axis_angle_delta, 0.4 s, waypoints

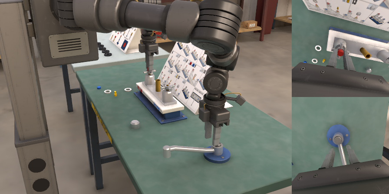R 439 -381 937, 0 0 -100, -1 -100 0, 37. L 433 162 1012, 0 0 -100, 1 -100 0, 19. Base. Camera -69 -1150 1505, 31 85 -42, 94 -35 -2

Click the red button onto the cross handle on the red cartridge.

right position: 0.1 0.0 0.0
left position: 0.0 0.0 -0.8; rotation: -0.75 0.66 -0.03 0.1; gripper: 0.0
base: 0.0 0.0 0.0
